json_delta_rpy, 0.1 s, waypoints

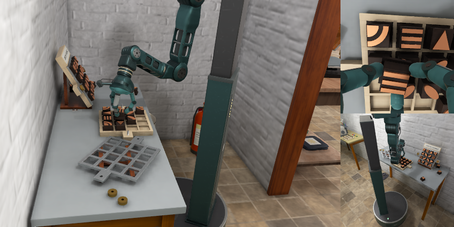R 253 301 91, 8 -3 -100, 8 -100 4, 38, tips 0 -29 152, 23 14 152, -22 13 151. Base. Camera -288 1398 637, 25 -88 -41, -94 -32 9

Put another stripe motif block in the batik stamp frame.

{"arm": {"position": {"x": -19.9, "y": -49.6, "z": 0.0}, "rotation": {"roll": -0.4, "pitch": 0.5, "yaw": 4.9}, "grip": 0.15, "thumb": {"thumb_x": 0.0, "thumb_y": 7.2, "thumb_z": -2.3}, "index": {"index_x": -11.6, "index_y": -6.5, "index_z": -4.8}, "middle": {"middle_x": 8.9, "middle_y": -3.4, "middle_z": -3.0}}}
